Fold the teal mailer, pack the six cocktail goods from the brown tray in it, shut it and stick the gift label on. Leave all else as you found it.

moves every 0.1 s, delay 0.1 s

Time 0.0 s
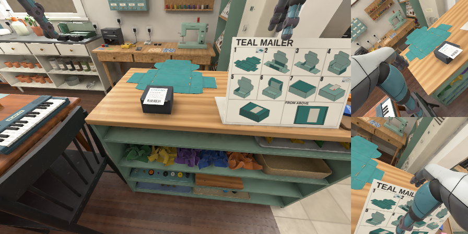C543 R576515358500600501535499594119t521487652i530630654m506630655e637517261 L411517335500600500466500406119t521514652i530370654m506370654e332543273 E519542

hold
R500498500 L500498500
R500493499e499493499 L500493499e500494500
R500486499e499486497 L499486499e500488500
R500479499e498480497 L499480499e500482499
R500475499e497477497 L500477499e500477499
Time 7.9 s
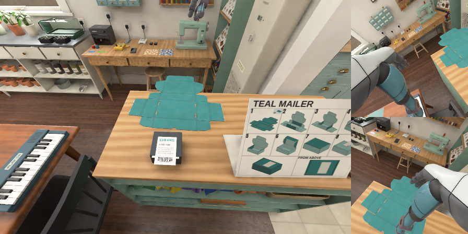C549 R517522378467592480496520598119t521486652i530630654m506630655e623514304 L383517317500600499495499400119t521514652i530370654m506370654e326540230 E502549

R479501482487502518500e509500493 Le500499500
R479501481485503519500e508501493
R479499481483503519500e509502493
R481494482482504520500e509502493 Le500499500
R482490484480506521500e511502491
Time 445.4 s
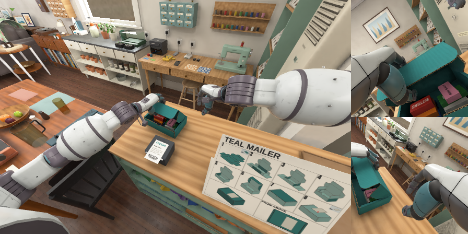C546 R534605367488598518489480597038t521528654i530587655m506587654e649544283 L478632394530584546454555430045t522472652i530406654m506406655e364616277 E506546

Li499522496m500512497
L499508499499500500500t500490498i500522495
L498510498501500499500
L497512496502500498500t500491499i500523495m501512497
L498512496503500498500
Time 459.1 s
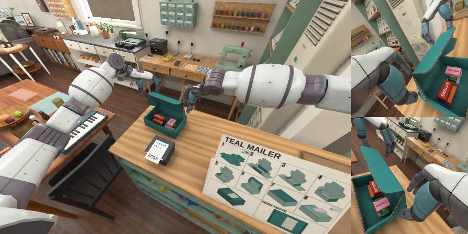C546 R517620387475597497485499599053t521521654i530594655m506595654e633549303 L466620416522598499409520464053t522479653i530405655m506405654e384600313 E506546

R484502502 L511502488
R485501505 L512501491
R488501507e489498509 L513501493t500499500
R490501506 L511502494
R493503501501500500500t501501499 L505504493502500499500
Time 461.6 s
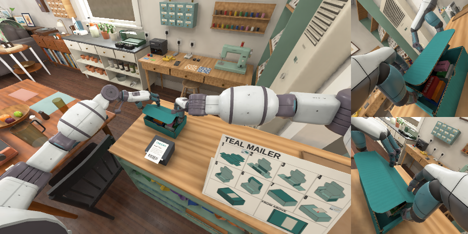C546 R505635382484598513484484597054t522521653i530596655m506595654e625561308 L467636401538589526414544473054t521479653i530405655m506405654e371618285 E506546

Ri500497500 L499501501
Rt500501500 L496500503
L493498505t501501500i501499500m500498500
L493489505499499501500t501505500i501495500m500495500
L495481505497497502500t501510500i500491500m500491500
L497477504494493505500t500512500i500489500m500490500
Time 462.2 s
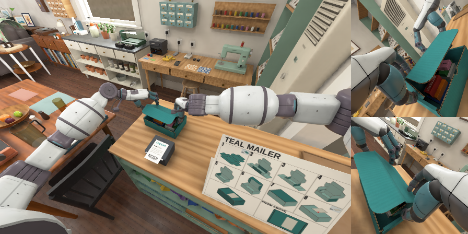C546 R505635382484598513484484597054t521521653i530595655m506595654e625561308 L464633402537589526414543472059t521481653i530402655m506402654e371616286 E506546

Ri500497500 L500479502491489508500t500512500i499489500m500489500
L501479500490487509500t500510500i500490500m500490500
L502480498490487509500
L504481495489487508500i500497500
L505482492489487508500
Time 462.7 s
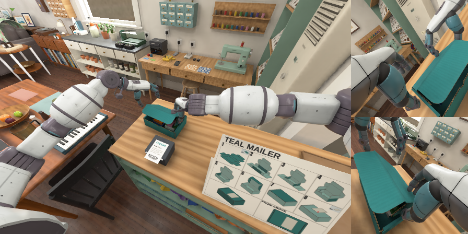C546 R505635382484598513484484597054t521521653i530595655m506595654e625561308 L464622402519597516418524449089t521496654i530387655m506387654e367606293 E506546

Ri500496499 L508485489489488509500
L511489488489488509500
L514493488490487509500
L515496489490487509500
Rt500502500 L517500489489488509500
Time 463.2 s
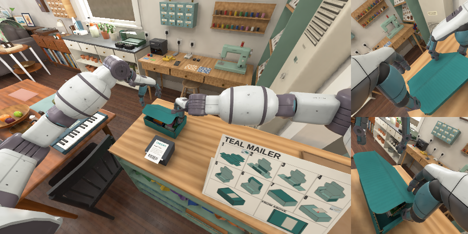C546 R505635382484598513484484598054t521521653i530595654m506595654e625561308 L468617395501600499431500428090t521497654i530387655m506387654e371600302 E506546

L517503491489488509500
L517508492489487509500
L516511493490488509500
Ri500496500 L512514494493492506500
L508516496496496503500
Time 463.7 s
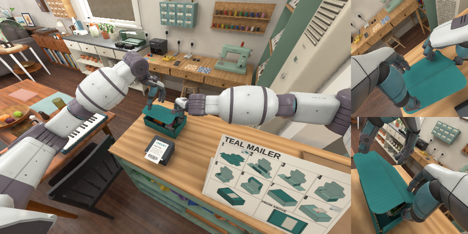C546 R505635382484598513484484598054t521521653i530595654m506595654e624561308 L476620390488597479450476417090t521497654i530387655m506387654e382599313 E506546

Ri500496500 L504516497
L502513498
L500508499
L500503500
hold
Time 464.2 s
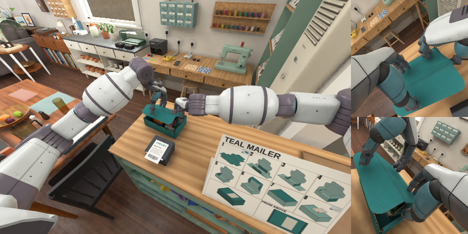C546 R505635382484598513484484598054t521521653i530595655m506595654e625561308 L477626389487596477452473416090t521497654i530387655m506387654e385601314 E506546

hold
hold
Rt501501500
hold
L499500500
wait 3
L500503499502500500500t500498500i500502500m500502500
L499506498503500499500t500495500i500504500
L498508497504500498500t500500499i500501500
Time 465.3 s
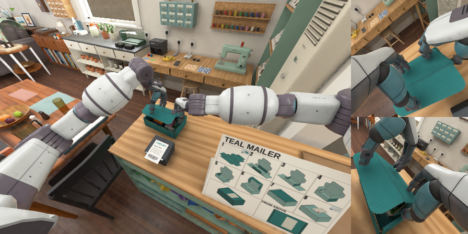C546 R505635382484598513484484598054t521521653i530595655m506595654e624561308 L477626389487597478452474416089t521497654i530387655m506387654e384601313 E506546

R500501499 L498507497504500497500t500498500i500503500m500504500
R504500498 L498506497506500497500t500496500i500504500m500505500
R509497497 L498505498508500496500i500502500m500501500
R514488496t501501500 L499505497509500495500t500483500i500509500m500504500
R518479495i500502500 L499504497510500494500i500508500
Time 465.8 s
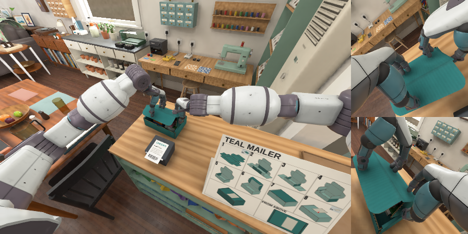C546 R507635381484598513484485598052t522522653i530592654m506595654e626561307 L477630388492599487451485414080t522492653i530392655m506392654e379604307 E506546

R523473492t500499500i500503500e522480484 L499504498510500494500t500490500i500505500
R527472488t499502500i500499500m500498500e525478479 L499505498510500495500t500497500i500503500m500504500
R530472484t499505500i500496500m500495500e528479475 L499506498510500495500t500498500i500504500m500504500
R530472482e528481473 L499506498510500495500t500497500m500504500
R526472483t500505500i500496500m500495500e524482475 L499507498509500494500t500496500i500503500m500503500
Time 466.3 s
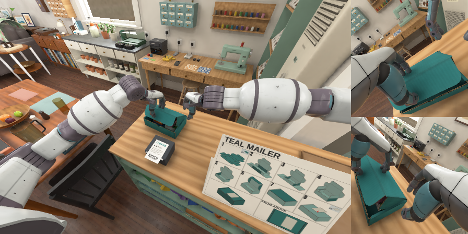C546 R520621376484598513484484597049t521523653i530591654m506593654e638552298 L476631388502600505451506413064t522483654i530400655m506397654e372608297 E506546

R521469488t501500500i500501500m500500501e519481479 L499504499510500494500t500495500i500503500m500503500
R514471493t501508498i500495499m500498499e513482485 L499504499510500495500t501495500m500503500
R508478495499500500500t500501500i500499500m500499500e508486491 L499506499510500495500t500495499i500503499m500504499
R504486499t500503500m500498500 L499504500510500494500t501495499i500503499
Rt501512498i500493499m500495499 L499505500509500495500t500495499i500503500m500503500
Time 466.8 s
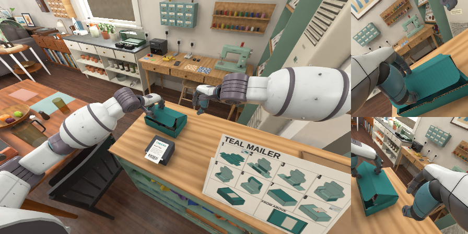C546 R529607369484598513484484598037t522531652i530586654m506589654e647543287 L476633387512597522452525416055t521479653i530404655m506402654e367612286 E506546

Rt500499500i500500501m500498500 L499505499509500495500i500503500
R500500500 L500503499509500495500i500503500m500502500
Ri500504501 L500503499506500497500t500497500i500504500m500502500
Lt501497500m500502500
Lt501496500m500502500
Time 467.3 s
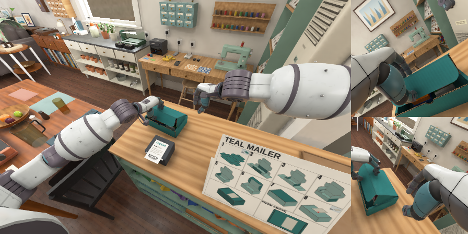C546 R530605369484598513484485598036t522530653i530587655m506586654e647542287 L476634387520591535455541421049t521475653i530407654m506405654e364616277 E506546

Li500503500m500502500
Lt501496500m500502500
Lt501495500i500503500m500502500
R498504509499497501500t500503500i500496500m500497500 Lm500502500
R495509525496492503500t500504500i500494500m500495500 Li500504500
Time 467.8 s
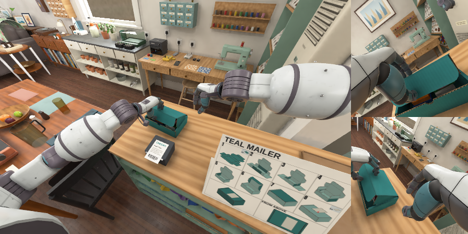C546 R530605369484598513484485598038t522529653i530587655m506586654e647542287 L476634387520591536455541421047t521475653i530408655m506407654e364616277 E506546

R493515539494487504500t500504500i500494500 Lt501495499i500504499m500503499
R491517546493485505500t500504500i500494500m500495500e482497521
R489519548493484506500i500494500m500495500e477497526
R488520548494484506500t500503500i500494500m500495500 L500501501
R487523546494484506500t500503500i500494499m500495500
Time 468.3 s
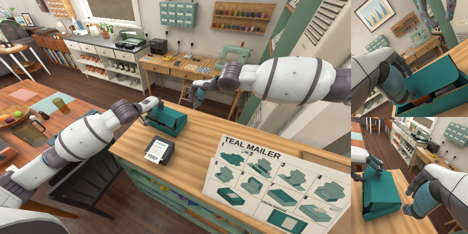C546 R525613387476597497463494593025t522534653i530578655m506579654e639541296 L476634387520591536455541421045t521474653i530409654m506408654e364617277 E506546

R485524544494484506500t500503500i500494499m500495500
R482528541494484506500t500504500i500494500m500495500
R479532536494484506500t499504500m500495500
R476535529495486505500t499504500i500496500m500495500
R473537521496490503500t500504500i500495500m500495500
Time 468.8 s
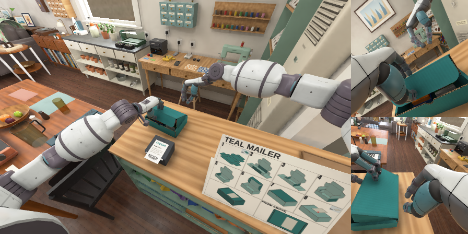C546 R517626408470593477438499578012t522539653i530570655m506572654e619559313 L476634387520591536455541421044t521474653i530409654m506408654e364617277 E506546

R472538514498495502500t500504500m500495500e458527516
R474538509t500504500i500497500m500496500e466521511
R478533505t500504500m500497500e476517506
R482528500t500504500e484514503
R487520497t500504500
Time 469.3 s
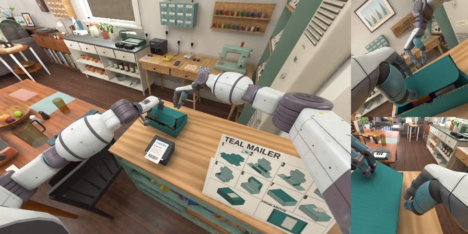C546 R503646416469590470430500572000t521545653i530565655m506565655e598574321 L476634387520591536455541421044t522474653i530409654m506408654e364617277 E506546

R492514496t500504500
R495509496t500504500 L500501500503501498500
Rt500503499i500497499m500499499 L499502499509501495500
R498502498t501513495i500491496m500496497 L498503497513501493500t500495500m500501501
R498501498t503524490i499483493m501492496 L498504496514501492500
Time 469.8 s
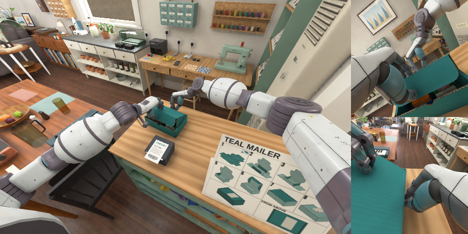C546 R499652414469591471431500572000t521549653i530565655m506564654e595577321 L476634387523588541456547424042t522473653i530410654m506409654e363618273 E506546

Rt504532485i499477489m501490495 L499504498509501495500i500502500m500501500
L500506501501501500500
L502506504495500503500t500497500i500503500m500502500
L502507504492500504500
L501507502492500504500
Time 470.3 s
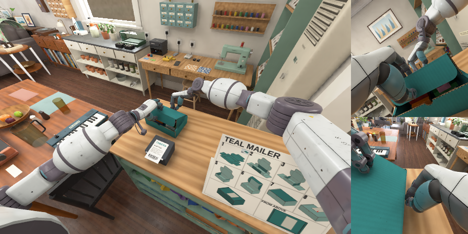C546 R499652414469591471431500572000t520553652i528564654m506560652e596578322 L476636387528583548457556429039t522471653i530412654m506410654e364621268 E506546

L499506500494500504500i500501500
L499507499495500503500t501495499e497492508
L499507499496500502500e497494506
L499505500497500501500
Lt501496499i500499500
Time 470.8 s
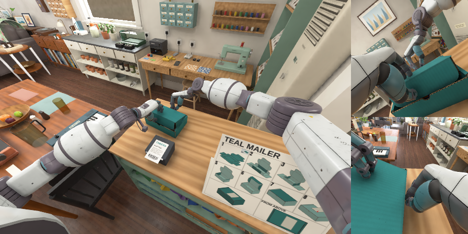C546 R499652414469591471431500572000t520553652i528564654m506560652e596578322 L476639386523589540454546424040t521472653i530413654m506410654e362617273 E506546

L500502501t501497500m500501500
hold
Lt501495499
Lt501493499i500502500
R503493501 L500502499496500502500t500497499i500501500
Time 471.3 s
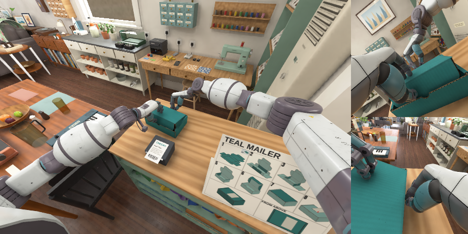C546 R499652414469591471431500572000t520553652i528564654m506560652e596578321 L475639386523589538454545423041t522473654i530412654m506410654e362617273 E506546

R507481503 L500503496490501506500t500501500i500499500m500501500
R513468503 L500503496486501508500m500500499
R519462498501503499500e525473496 L500505496485500508500t500503501i500498500m500500499
R520462492502507498500e536465491 L500506498485500508500
R519462488504513497500 L501503499485500509500t500502500i500498500m501500500
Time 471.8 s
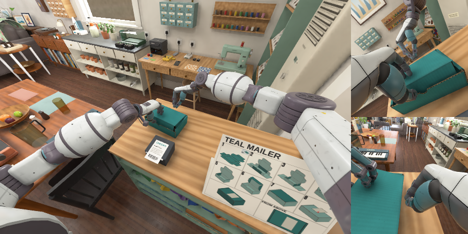C546 R504641414470591472432500573000t520553652i528564654m506560652e602571320 L475641384514596523450527418044t522473653i530411654m506408654e363612281 E506546

R518466483505516496500t505525488i500482491m500496497 L501503501485500509500t500504500i500496500m500497500
R517467481506517496500t503506496i501498497m500508500 L501504502486500508500i500496500
R514467479505517496500t502483502i501516501m500517502e530450483 L501503502489500506500i500496500
R510469477505517496500t501475503i501521501m499521503e525466483 L500504501492500505500m500498501
R507470475505517496500t501477503i501518501m500517502e522479483 L500504501495500503500m500499500
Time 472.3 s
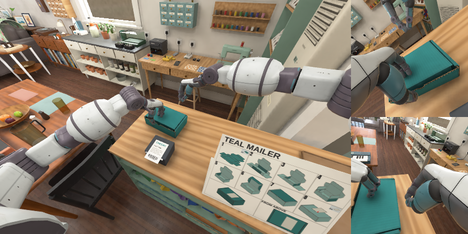C546 R513623406470595489454496589000t520552651i529567654m506567652e622546312 L475643383500600500448499415052t521478654i530407654m506405654e369609294 E506546

R504471473505517495500i501511500m500512501 L500504501m500500501
R501471471505518495500 L500503500m500501500
R497472470506518495500t500499500i500502500m500503500
R494474469506518495500
R492476469505518495500e493489505
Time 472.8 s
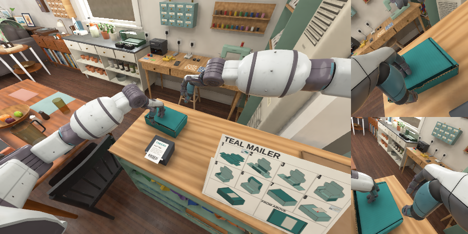C546 R515607392477597508484488598038t521529654i530587655m506587655e631538305 L475644383497600495448495415053t521478654i530405654m506405654e371608296 E506546

R491479471504516495500e487486510
R490482475504514495500e484487512 Li500500501
R492489481503510496500e485492512
R496494491501505498500 Li500501500
Lm500501500
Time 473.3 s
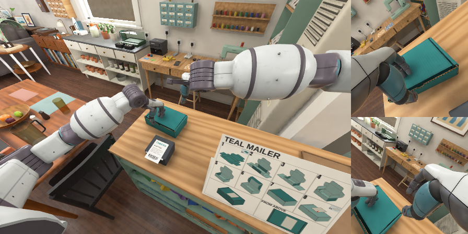C546 R511596378487597523510479597038t521529654i530587655m506587655e626533308 L475644383497600496448495415053t521478654i530405655m506405654e372608296 E506546

hold
hold
Li500501500
R499500500
L499503500
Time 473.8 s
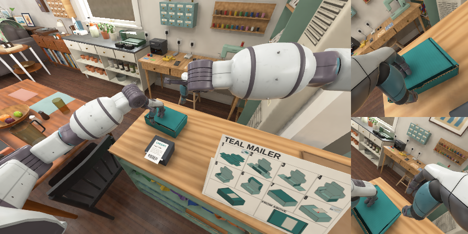C546 R511596377488597522511479597038t521529654i530587655m506587655e625532308 L475644383497600496448495415052t521478654i530406654m506406654e371608296 E506546

L500505500
L500506500
hold
L499507499i500501501
hold
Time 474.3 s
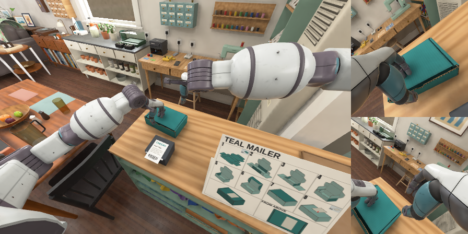C546 R511596378488597522511479597038t521529654i530587655m506587655e625532309 L475644383498600496448496415051t521478654i530406654m506407654e371609296 E506546

hold
L500500500499500501500m500499500
L499498500
L500495500i501500500
L500489500
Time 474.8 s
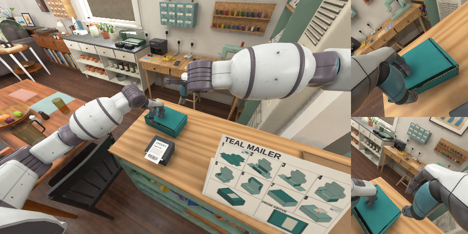C546 R511596377488597522511479597038t521529654i530587655m506587655e625532308 L475644383498600496448495415052t521478654i530407655m506405654e371608295 E506546

L500479501i500499500
L499472504500501500500t500497499i500502500m500502500
L497466508500506496500t500494499i500505500m500505500
L494465511501512492500i500505500
L492464516502515489500t500496500i500505500m500505500
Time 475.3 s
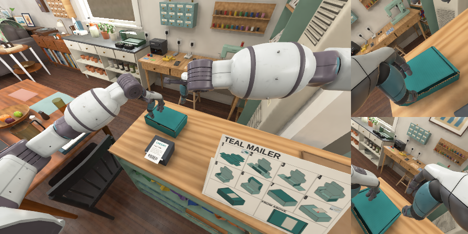C546 R511596377488597522511479597038t521529654i530587655m506587655e625532309 L474630385500600496443497418045t522475653i530410655m506409654e370604299 E506546

L492465518502516488500t500497500i500505500m500505500
L491466521502516488500t500497500i500505500m500505500
L491468523502516489500t500497500i500505500m500505500
L491470524501516489500t500497500i500505500m500505500
L491472524501515489500t500497500i500505500m500505500
